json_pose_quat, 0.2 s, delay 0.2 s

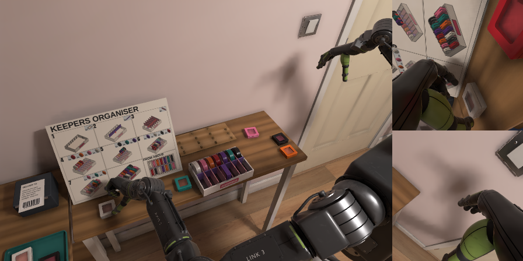R 450 -332 1078, 0 0 -100, 100 0 0, 96, tips 15 -12 123, 21 106 124, 4 106 125, -13 107 122, -28 104 102. L 541 602 823, 12 70 -71, -98 17 0, 40, tips 15 -9 124, 15 -85 125, 7 -43 74, -10 -40 66, -21 -39 59. Base. Camera -24 613 1621, 61 -39 -69, -54 -84 -1
{"right": {"position": [0.450, -0.332, 1.078], "rotation": [0.001, -0.707, -0.707, 0.001], "gripper": 0.096, "thumb": [0.015, -0.012, 0.123], "index": [0.021, 0.106, 0.124], "middle": [0.004, 0.106, 0.125], "ring": [-0.013, 0.107, 0.122], "little": [-0.028, 0.104, 0.102]}, "left": {"position": [0.541, 0.602, 0.823], "rotation": [0.294, -0.593, 0.708, 0.247], "gripper": 0.040, "thumb": [0.015, -0.009, 0.124], "index": [0.015, -0.085, 0.125], "middle": [0.007, -0.043, 0.074], "ring": [-0.010, -0.040, 0.066], "little": [-0.021, -0.039, 0.059]}, "base": [0.000, 0.000, 0.000]}

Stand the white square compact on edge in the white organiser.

{"left": {"position": [0.541, 0.601, 0.795], "rotation": [0.295, -0.590, 0.710, 0.246], "thumb": [0.015, -0.008, 0.124], "index": [0.015, -0.084, 0.125]}}
